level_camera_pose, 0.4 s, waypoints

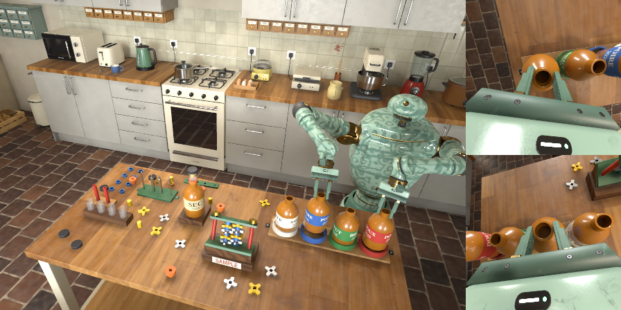R 396 869 1030, -17 73 -66, -97 -1 25, 38. L 640 884 946, -22 93 -30, -80 0 60, 37. Base. Camera 1106, 1 54 84, 100 -2 0
R599717508483573434403499525038 L660721487478593470420500560037 B500500500

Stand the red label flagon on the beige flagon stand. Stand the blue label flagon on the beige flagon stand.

R599721506482573434403499525000 L660723487478593470420501560027
